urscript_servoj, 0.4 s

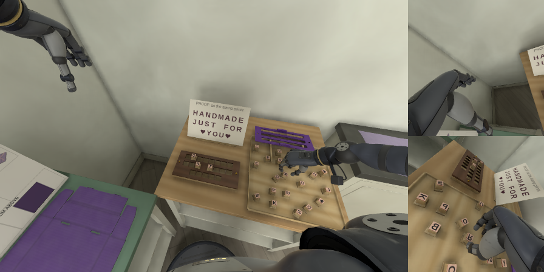R joints 27 93 -70 103 135 -27 -82, 356 -429 56, 0 0 -100, 62 79 0, 16, tips 15 25 124, 15 69 125, 6 44 74, -10 40 66, -21 39 60. L joints 99 46 -62 106 73 -101 53, 537 203 474, 0 0 -100, -100 0 0, 96, tips 15 12 123, 21 -106 124, 4 -106 125, -13 -107 122, -28 -104 102. Torso joints 819. Base. Camera 125 -16 666, 63 -13 -77, -21 -98 0
servoj([0.4747, 1.6240, -1.2201, 1.7996, 2.3527, -0.4774, -1.4289]) # right
rq_move(212) # right
set_thumb([0.015, 0.025, 0.124]) # right
set_index([0.015, 0.069, 0.125]) # right
set_middle([0.006, 0.044, 0.074]) # right
set_ring([-0.010, 0.040, 0.066]) # right
set_little([-0.021, 0.039, 0.060]) # right
servoj([1.7314, 0.8047, -1.0899, 1.8433, 1.2798, -1.7667, 0.9298]) # left
rq_move(0) # left
set_thumb([0.015, 0.012, 0.123]) # left
set_index([0.021, -0.106, 0.124]) # left
set_middle([0.004, -0.106, 0.125]) # left
set_ring([-0.013, -0.107, 0.122]) # left
set_little([-0.028, -0.104, 0.102]) # left
set_torso([0.819])
set_base([0.000, 0.000, 0.0000])

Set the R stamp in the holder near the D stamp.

servoj([0.4611, 1.5854, -1.2335, 1.7623, 2.3686, -0.4610, -1.4666]) # right
rq_move(222) # right
set_thumb([0.015, 0.030, 0.124]) # right
set_index([0.015, 0.066, 0.125]) # right
set_base([0.000, 0.000, -0.0002])
